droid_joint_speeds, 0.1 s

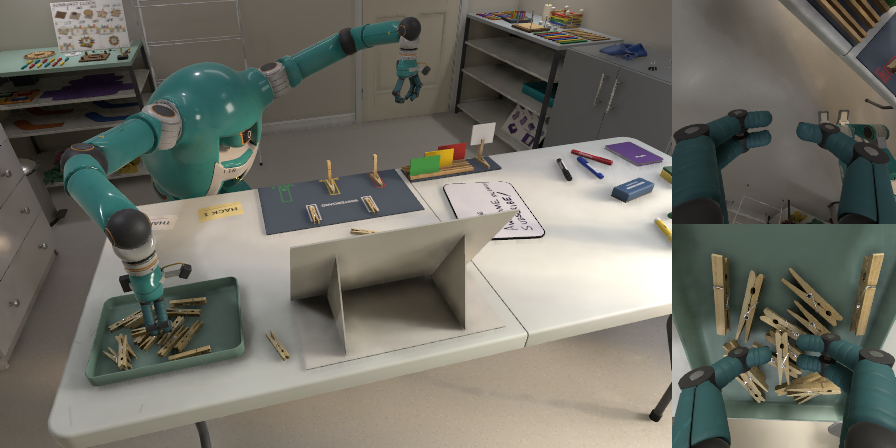R joints 102 93 -73 59 -78 87 -156, 545 -596 774, 0 0 -100, 83 -55 0, 24, tips 0 -21 130, 12 20 131, -12 20 131. L joints 128 100 -77 87 -76 104 -79, 510 461 916, 1 0 -100, -12 -99 0, 24, tips 0 21 129, 12 -20 130, -12 -20 131. Torso joints 280. Base. Camera 1235 -885 1451, -51 65 -57, 80 60 -3

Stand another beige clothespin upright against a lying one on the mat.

[-0.04, -0.01, -0.01, 0.01, 0.01, -0.05, 0.10, 0.81, 0.000, 0.000, 0.000, 0.000, 0.000, 0.000, 0.000, 0.000, 0.000, 0.00, 0.00, 0.00, 0.00, 0.00, 0.00, 0.00, 0.82, 0.000, 0.000, 0.000, 0.000, 0.000, 0.000, 0.000, 0.000, 0.000, 0.000, 0.000, 0.000, 0.00]
